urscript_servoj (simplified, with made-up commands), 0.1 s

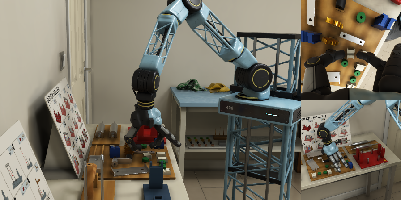R joints 36 45 36 99 -38 58 -129, 695 -154 908, -15 -11 -98, -84 54 7, 30, tips 0 -28 158, 30 123 158, 0 26 160, -30 123 158. Torso joints 496. Base. Camera 1805 712 1404, -78 -59 -21, -61 79 2
servoj([0.6223, 0.7826, 0.6211, 1.7279, -0.6629, 1.0062, -2.2539])
rq_move(204)
set_thumb([0.000, -0.028, 0.158])
set_index([0.030, 0.123, 0.158])
set_middle([0.000, 0.026, 0.160])
set_ring([-0.030, 0.123, 0.158])
set_torso([0.496])
set_base([0.000, 0.000, 0.0000])

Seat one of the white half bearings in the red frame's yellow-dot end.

servoj([0.6213, 0.7864, 0.6173, 1.7286, -0.6661, 1.0002, -2.2510])
rq_move(205)
set_index([0.030, 0.125, 0.157])
set_ring([-0.030, 0.125, 0.157])
set_base([0.000, 0.000, 0.0001])
